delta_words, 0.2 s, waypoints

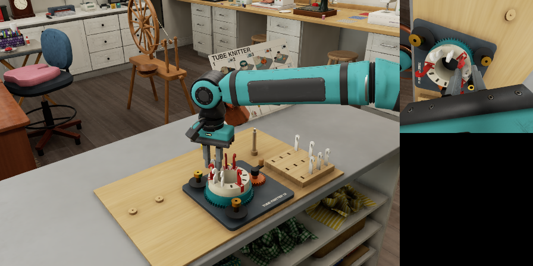R 10 561 879, 0 100 0, -91 0 41, 23. Camera 674, -2 46 89, 100 5 0

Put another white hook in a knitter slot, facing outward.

R up 30 tipaway 0
